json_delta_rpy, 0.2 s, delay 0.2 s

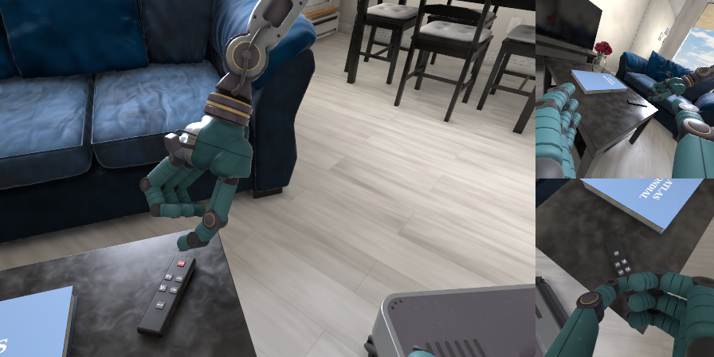R 747 -242 537, 35 45 -82, 76 -64 -2, 0, tips 0 0 232, 37 18 173, 0 18 173, -37 18 173. L 536 205 667, 83 -56 -7, -49 -78 39, 202, tips 0 120 232, 37 -117 234, 0 -117 234, -37 -117 234. Camera 643 246 1039, -8 -80 -60, -100 9 2

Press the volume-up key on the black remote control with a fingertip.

{"right": {"position": {"x": 1.0, "y": 0.7, "z": -1.0}}, "left": {"position": {"x": 0.0, "y": -0.1, "z": 0.0}}}
